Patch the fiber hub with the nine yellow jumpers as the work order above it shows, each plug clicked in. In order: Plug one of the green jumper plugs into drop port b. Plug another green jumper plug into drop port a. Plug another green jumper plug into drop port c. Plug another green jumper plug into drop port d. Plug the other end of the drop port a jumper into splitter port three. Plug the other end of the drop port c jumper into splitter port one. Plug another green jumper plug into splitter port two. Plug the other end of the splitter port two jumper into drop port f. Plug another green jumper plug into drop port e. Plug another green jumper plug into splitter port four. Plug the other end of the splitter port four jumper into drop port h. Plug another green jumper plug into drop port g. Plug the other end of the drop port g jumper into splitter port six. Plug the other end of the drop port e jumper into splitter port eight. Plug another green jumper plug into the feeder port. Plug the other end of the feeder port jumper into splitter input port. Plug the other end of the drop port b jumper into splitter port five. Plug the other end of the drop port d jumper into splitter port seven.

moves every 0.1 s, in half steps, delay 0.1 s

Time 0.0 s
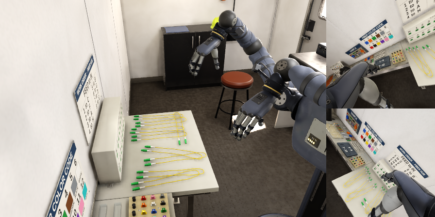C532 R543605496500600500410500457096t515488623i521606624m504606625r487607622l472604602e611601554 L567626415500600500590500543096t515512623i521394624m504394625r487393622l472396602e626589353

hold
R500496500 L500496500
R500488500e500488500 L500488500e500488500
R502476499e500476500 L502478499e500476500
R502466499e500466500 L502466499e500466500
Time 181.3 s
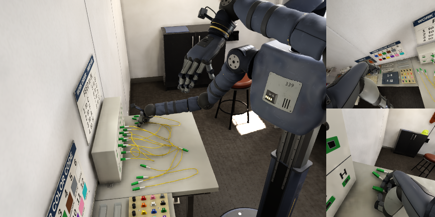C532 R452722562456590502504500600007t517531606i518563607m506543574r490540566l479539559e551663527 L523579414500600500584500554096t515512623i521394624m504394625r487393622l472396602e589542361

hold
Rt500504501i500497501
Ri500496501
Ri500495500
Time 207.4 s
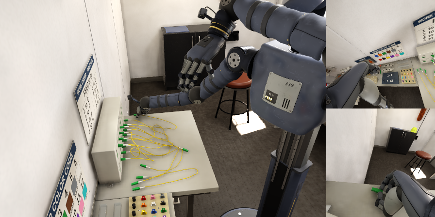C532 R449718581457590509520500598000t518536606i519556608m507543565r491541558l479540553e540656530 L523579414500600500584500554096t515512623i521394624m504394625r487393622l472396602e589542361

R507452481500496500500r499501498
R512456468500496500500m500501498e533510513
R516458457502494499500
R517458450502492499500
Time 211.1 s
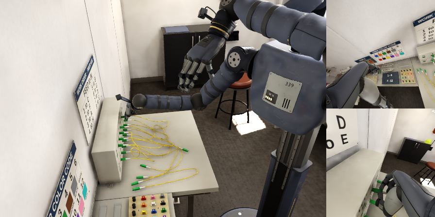C532 R439689533456590502495495600000t517536606i519556608m507545563r490543556l478542551e540661521 L523579414500600500584500554096t515512623i521394624m504394625r487393622l472396602e589542361

R489498496
hold
R494502496
hold
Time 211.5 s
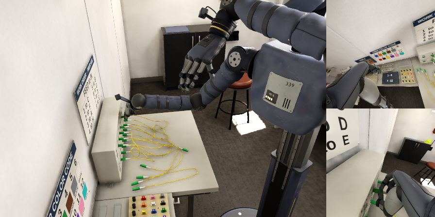C532 R438689533456590503495495600000t516536606i519556608m507545563r490543556l478542551e539660520 L523579415500600500584500554096t515512623i521394624m504394625r487393622l472396602e589542361

hold
hold
hold
hold
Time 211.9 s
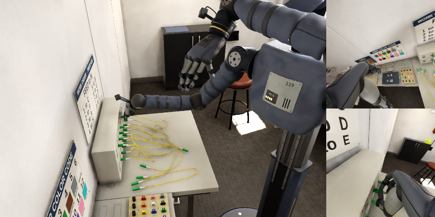C532 R438689533456590503495495600000t516536606i519556608m507545563r490543556l478542551e539660520 L523579415500600500584500554096t515512623i521394624m504394625r487393622l472396602e589542361

R494500496t505516491i504483487
R491498495t504515492i503484488
R491498495t504514493i503485489
R492502497t503510495i502489492
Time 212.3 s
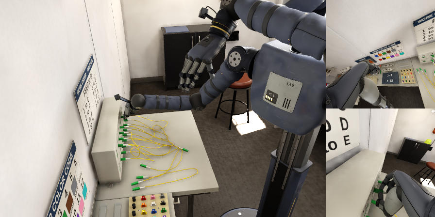C532 R438688533456590503495495600000t516536606i519556608m507545563r490543556l478542551e539660519 L523579415500600500584500554096t515512623i521394624m504394625r487393622l472396602e589542361

R497502499t501503499i500496498
R502502499t500499500i498501500e504498509
R502502499t499497500i496503500
R504502500t500496500i499504500
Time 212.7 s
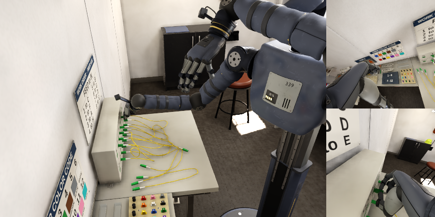C532 R438689533456590502495495600001t516535606i519556608m507545563r490543556l478542551e539660520 L523579414500600500584500554096t515512623i521394624m504394625r487393622l472396602e589542361

R509502500496498500500t500496501i499503500
R515506500494496501500t500499500i499504500m500499502r500499502l500499501
R518508501494494501500t501501500i499502500m500499505r500497503
R518510501495494498500m500500506r500498506l500499504
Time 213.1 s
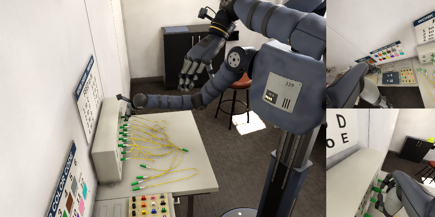C532 R440690532456590499493498600006t516532607i518561608m507545564r490542556l478542551e541661522 L523579414500600500584500554096t515512623i521394624m504394625r487393622l472396602e589542361

R513506499m500500506r500499504l501498506
Rt501500500m499500506r500500503
Rm499500502r500501504l501500503
Rt501504500i501495500m500499504r500500505l501499503
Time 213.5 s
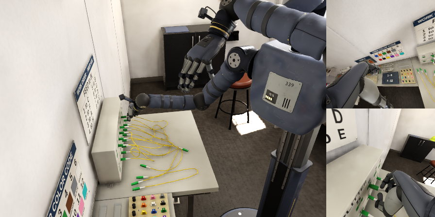C532 R442691532457590496491500600005t517533606i518561608m506544571r490540562l478539557e544662523 L523579414500600500584500554096t515512623i521394624m504394625r487393622l472396602e589542361

hold
Rt500504500i501494500l500499502
Ri500499499
hold
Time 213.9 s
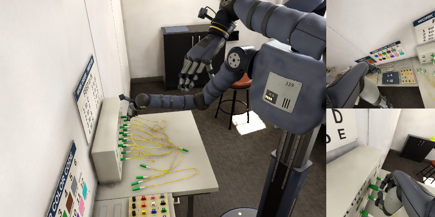C532 R442691532457590496491500600000t518537606i519556609m507543574r490540566l479539560e544662523 L523579414500600500584500554096t515512623i521394624m504394625r487393622l472396602e589542361

Rt500501500
Rt500502500
Rt500503500
Rt500501500
Rt501503497i501496498m500500499r500500499l501500499
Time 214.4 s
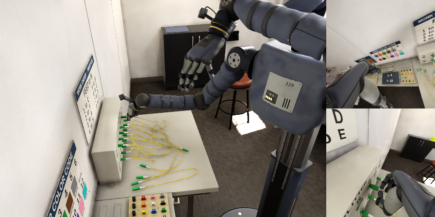C532 R442691532457590496491500600000t518539607i519558608m507543574r490540566l478539560e544662523 L523579414500600500584500554096t515512623i521394624m504394625r487393622l472396602e589542361

Rt501507495i501492496m500500497r500500497l501500497
Rt501504497i501495498
R500498500t500505498i501495498m500500497r500500497
R498498501m500500497r500500497l501501497
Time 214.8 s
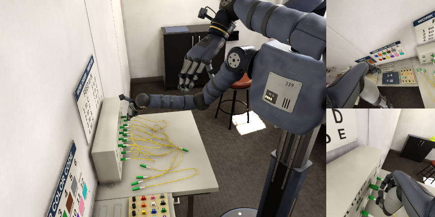C532 R442691532457590496491500600000t518539605i519556607m507543572r490540563l479539557e544662523 L523579414500600500584500554096t515512623i521394624m504394625r487393622l472396602e589542361

R494498501m500500497
R490498498t501506497i501494497m500500497r500500497
R487498495t501507497i501493497m500500497r500500497l500500498
R483498492t502508496i501492496m500500497l500500498
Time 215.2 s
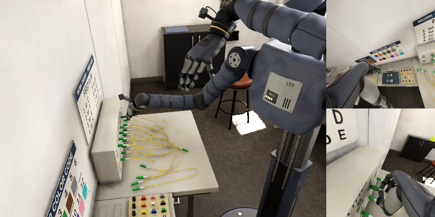C532 R441691533457590496491500600000t517540605i519556607m507544568r490540560l479540555e543661523 L523579415500600500584500554096t515512623i521394624m504394625r487393622l472396602e589542361

R481498491t503508496i502491495m500500497r500501497l500500498
R479500492t503509495i502490494m500500497l500501498
R479500492t503509495
R477500489m500501498r500501499
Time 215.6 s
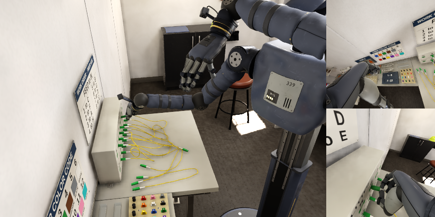C532 R440690532457590497492500600000t516541604i519556606m507544564r490541557l479540552e542661522 L524579415500600500584500554096t515512623i521394624m504394625r487393622l472396602e589542361

Ri502490495l500501499 L491504495
hold
Rr499501499
hold
R477498489
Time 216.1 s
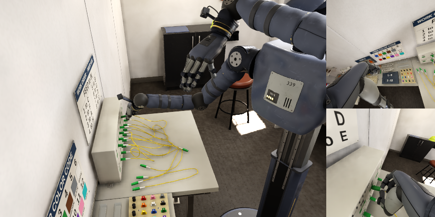C532 R440690532457590497492500600000t515541604i519556606m507545563r490542556l478541551e541661521 L524579415500600500584500554096t515512623i521394624m504394625r487393622l472396602e589542361

hold
R476500487
hold
R476504487 L488504497
R476506487
R475506489
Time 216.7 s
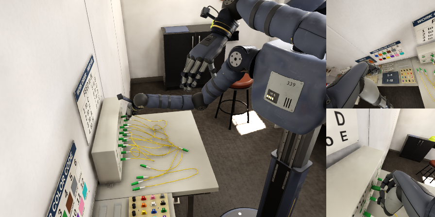C532 R440690532456590497492500600000t515541604i519556606m507545563r490542556l478541551e541661521 L525579415500600500584500554096t515512623i521394624m504394625r487393622l472396602e589542361

R480504494
hold
R480498496
R480496496
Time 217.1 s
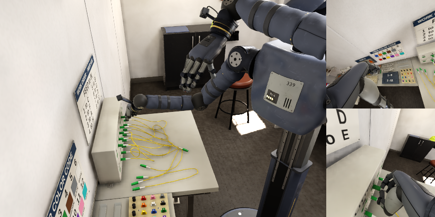C532 R439691532456590497492500600000t515541604i519556606m507545563r490542556l478541551e541661520 L524579415500600500584500554096t515512623i521394624m504394625r487393622l472396602e589542361

R480494496
R481496493
hold
hold
R491498495
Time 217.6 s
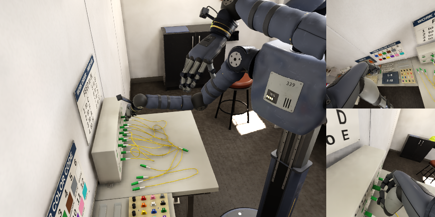C532 R439691532457590497492500600000t515541604i519556607m507545563r490542556l478541551e541661521 L524579415500600500584500554096t515512623i521394624m504394625r487393622l472396602e589542361

R500498500t503507497i502492496r500501500
R500500500t501502499i501497499
R502498499t499499500i499501500r500499500
R501496497t499498500i499502500r500499500
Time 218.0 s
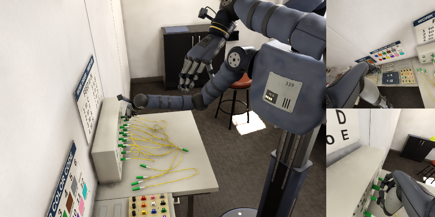C532 R440691532456590496491500600000t516540604i520556607m507545563r490543556l478541551e542661521 L523579414500600500584500554096t515512623i521394624m504394625r487393622l472396602e589542361

R504492498t499497500i499503499
R514476502t500496499i500504499
R524464504t501494502i499504500m500499505r500500503l500500503
R539470504t502494502m500498507r500499504l500499503e526504523
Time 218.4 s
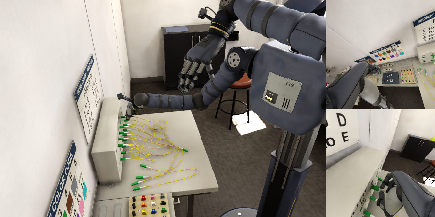C532 R441688532457590496491500600000t515537604i518560607m507545563r490542556l478541551e543661522 L523579414500600500584500554096t515512623i521394624m504394625r487393622l472396602e589542361

R556482503m500499509r500499508l501498506
R572494489l500499503
R579504470500502500500t501499500m499501504
R568512442500504500500r500500502l500500502e548524484
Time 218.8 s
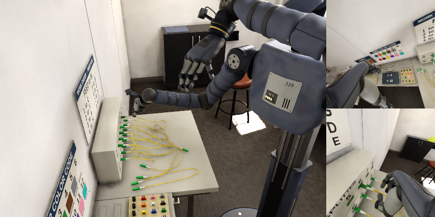C532 R453684532456590496491500600006t517532606i518563607m507543572r490540563l478540556e552664526 L523579415500600500584500554096t515512623i521394624m504394625r487393622l472396602e589542361

R555518415500504500500m500500502r500500502e531524468
R548522403500504500500m500500501e522524457
R542522401499504498500l501500502e517522450
R538518401499504498500e509520443
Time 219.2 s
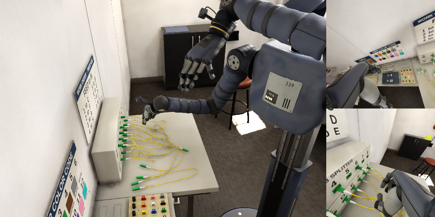C532 R466687515456590498494500600007t517531606i518563607m506543574r490540566l478540558e560669520 L523579414500600500584500554096t515512623i521394624m504394625r487393622l472396602e589542361

R532518399500504500500t500499500e503516439
R523516397500506500500e500516425
R515512394l500499500e494512417
R507510391500504500500e486506418
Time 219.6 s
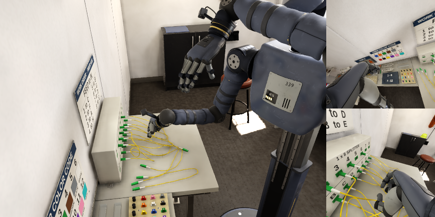C532 R473691493456590499498500600007t517531606i518563607m506543574r490540566l479540559e562673506 L523579415500600500584500554096t515512623i521394624m504394625r487393622l472396602e589542361

R499508393500506500500e478498420
R492506393e473490418
R488506393497504499500e471484419
R486518398498504501500
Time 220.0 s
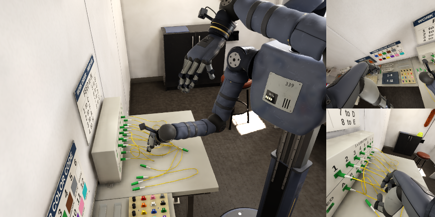C532 R473693469456590501501499600008t517531606i518563607m506543574r490540566l479539559e557673487 L523579414500600500584500554096t515512623i521394624m504394625r487393622l472396602e589542361

R487534411500504500500
R494556443
R499574478
R500570500
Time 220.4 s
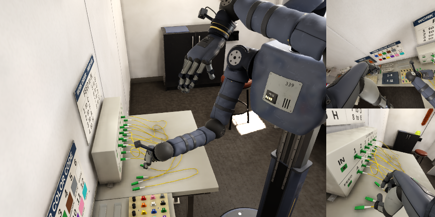C532 R471701450456590502504499600008t517531606i518563607m506543574r490540566l479539559e553669473 L523579414500600500584500554096t515512623i521394624m504394625r487393622l472396602e589542361

R502550504
R502526504
hold
hold
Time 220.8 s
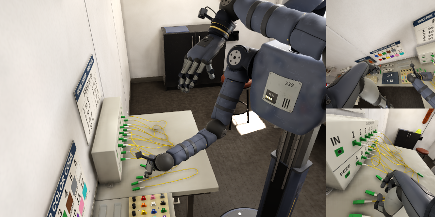C532 R471712450456590502504500600008t517531606i518563607m506543574r490540566l479539559e555670472 L523579415500600500584500554096t515512623i521394624m504394625r487393622l472396602e589542361

R502500499
R498502501
R489512501500498500500
R478520501500496500500
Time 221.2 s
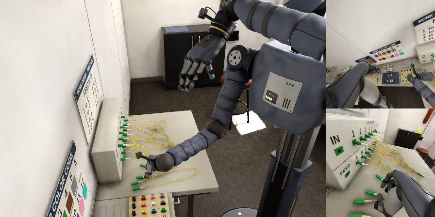C532 R471713450456590502504500600008t517531606i518563607m506543574r490540566l479539559e555670472 L523579414500600500584500554096t515512623i521394624m504394625r487393622l472396602e589542361

R474526501500494500500t500501500
R477528502500494500500
R486528502
R494524501
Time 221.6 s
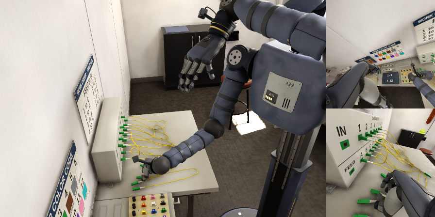C532 R466718450456590500500500600007t517531606i518563607m506543574r490540566l479539559e551668472 L523579414500600500584500554096t515512623i521394624m504394625r487393622l472396602e589542361

R498512501
R502502504
R502500508
R500500513
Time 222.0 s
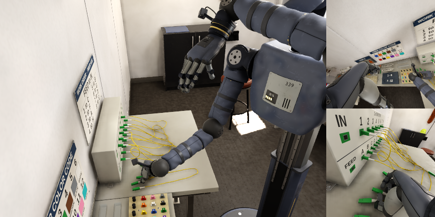C532 R465721451456590500500500600007t517531606i518563607m506543574r490540566l479539559e550668472 L523579414500600500584500554096t515512623i521394624m504394625r487393622l472396602e589542361

R499500516
R500500515
R501500517
R500500515
